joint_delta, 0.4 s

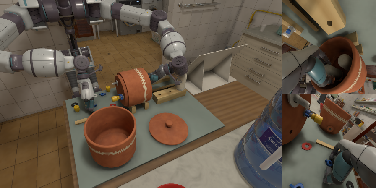R joints 105 32 -100 114 38 -87 103, 679 -15 15, 1 0 -100, 97 -24 1, 20, tips 24 30 134, 25 86 136, 9 54 92. L joints 106 53 -97 70 154 -96 111, 711 251 156, -14 -98 12, 61 1 80, 41, tips 22 -28 153, 30 -88 154, 6 -90 154. Torso joints 462. Base. Camera 1372 -52 656, -68 35 -64, 44 90 2

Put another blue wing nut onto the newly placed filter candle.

R497500500498497502500501t500500500i500500500m500500499 L500500500499501499499485t502473493i499518495m500511496 B500500500
